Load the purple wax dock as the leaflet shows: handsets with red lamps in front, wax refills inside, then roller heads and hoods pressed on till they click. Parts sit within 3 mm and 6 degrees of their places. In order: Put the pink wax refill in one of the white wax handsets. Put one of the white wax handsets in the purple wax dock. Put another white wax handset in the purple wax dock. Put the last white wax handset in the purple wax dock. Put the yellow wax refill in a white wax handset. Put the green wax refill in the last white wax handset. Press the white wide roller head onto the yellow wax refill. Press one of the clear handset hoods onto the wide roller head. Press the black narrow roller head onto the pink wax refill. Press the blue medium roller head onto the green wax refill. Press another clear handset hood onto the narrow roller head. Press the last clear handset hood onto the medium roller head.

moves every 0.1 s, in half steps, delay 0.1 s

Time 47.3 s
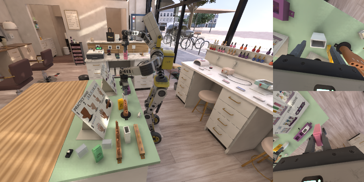C530 R470580620500600500534500594023e527532665 L477647485500600500538500407082e521568433

L498522501500486500500
L500532500500490500500
L500536500500494500500
L500534500
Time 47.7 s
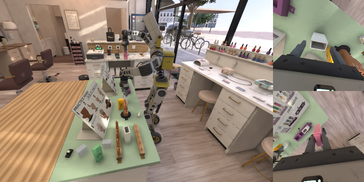C530 R470580620500600500534500594023e527532665 L477651485500600499545500411082e519569433

L500530500
L500522500
L500512500500500500460
L500504500500500500460
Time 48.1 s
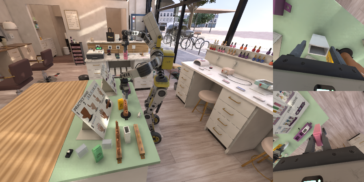C530 R470580620500600500534500594023e527532665 L477658485500600500546500411079e516570435

L500500500500500500460
L500500500500500500490
L500498500500500500490
L498488501500496500490
L500472506501492502500
